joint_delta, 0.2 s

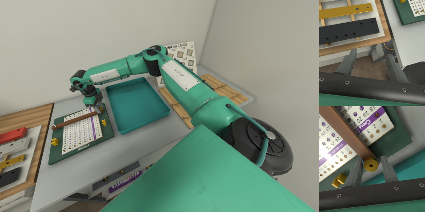R joints 97 13 -109 70 -77 76 1, 690 -45 855, -1 -1 -100, 80 -60 0, 37. L joints 63 101 -70 126 -82 45 -13, 467 434 932, 50 -35 -79, -57 -82 0, 60. Torso joints 554. Base. Head -39 46. Camera 116 -48 1346, 53 -44 -72, -63 -77 0

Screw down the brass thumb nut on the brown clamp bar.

R502503501504500498219500 L502501503500502504500500 T497 B500500500
